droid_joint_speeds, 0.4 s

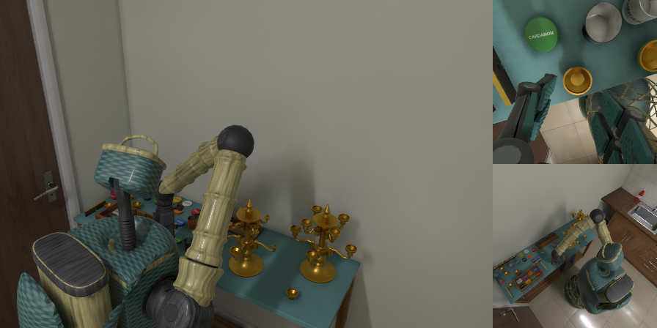R joints 140 -11 64 117 -45 -45 120, 386 267 91, -1 0 -100, -40 -92 0, 55. Torso joints 516. Camera -463 -869 1174, 68 57 -46, 66 -75 4

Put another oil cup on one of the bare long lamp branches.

[-0.08, -0.11, -0.16, 0.01, -0.11, 0.19, 0.03, 0.51, 0.002]
